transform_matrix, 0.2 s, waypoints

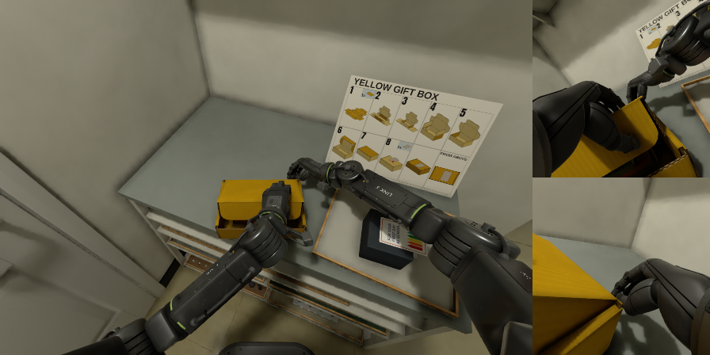R 616 -80 815, 4 57 -82, 85 41 33, 0, tips 12 43 99, 20 43 103, 3 45 104, -10 49 102, -23 51 92. L 474 -54 884, 41 -26 -87, -90 1 -43, 50, tips 13 -7 105, 18 -69 105, 3 -71 105, -10 -71 102, -23 -68 92. Base. Camera 129 -1 1420, 63 0 -78, 0 -100 0
right matrix: -0.519 0.854 0.039 0.616 0.712 0.406 0.573 -0.080 0.473 0.325 -0.819 0.815; gripper: 0.000; thumb: 0.012 0.043 0.099; index: 0.020 0.043 0.103; middle: 0.003 0.045 0.104; ring: -0.010 0.049 0.102; little: -0.023 0.051 0.092
left matrix: -0.118 -0.904 0.411 0.474 -0.965 0.007 -0.263 -0.054 0.234 -0.428 -0.873 0.884; gripper: 0.050; thumb: 0.013 -0.007 0.105; index: 0.018 -0.069 0.105; middle: 0.003 -0.071 0.105; ring: -0.010 -0.071 0.102; little: -0.023 -0.068 0.092
base: 0.000 0.000 0.000

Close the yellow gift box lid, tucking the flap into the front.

right matrix: -0.518 0.855 0.039 0.617 0.713 0.405 0.572 -0.080 0.473 0.324 -0.819 0.814; gripper: 0.007; thumb: 0.013 0.027 0.105; index: 0.018 0.048 0.105; middle: 0.003 0.048 0.105
left matrix: -0.117 -0.905 0.409 0.468 -0.965 0.006 -0.263 -0.055 0.236 -0.425 -0.874 0.869; gripper: 0.035; thumb: 0.013 -0.013 0.105; index: 0.018 -0.066 0.105; ring: -0.010 -0.071 0.103; little: -0.023 -0.067 0.092
